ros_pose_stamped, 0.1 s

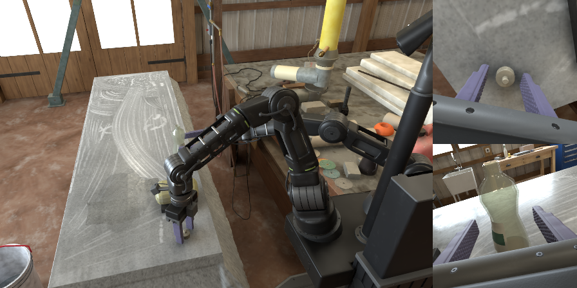R 491 542 329, 22 96 -18, 97 -22 0, 88. L 90 601 249, 0 0 -100, 78 -63 0, 52. Camera -607 652 1052, 81 -18 -56, -23 -97 -1
right_pose: {position: {x: 0.4914, y: 0.5420, z: 0.3286}, orientation: {x: -0.600, y: -0.480, z: -0.501, w: 0.397}}
right_gripper: {position: 0.0880}
left_pose: {position: {x: 0.0898, y: 0.6010, z: 0.2494}, orientation: {x: 0.903, y: 0.430, z: 0.001, w: 0.002}}
left_gripper: {position: 0.0522}

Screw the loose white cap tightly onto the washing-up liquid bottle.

right_pose: {position: {x: 0.4970, y: 0.5611, z: 0.3262}, orientation: {x: -0.600, y: -0.478, z: -0.503, w: 0.397}}
right_gripper: {position: 0.0800}
left_pose: {position: {x: 0.0904, y: 0.6004, z: 0.2463}, orientation: {x: 0.903, y: 0.430, z: 0.000, w: 0.002}}
left_gripper: {position: 0.0442}
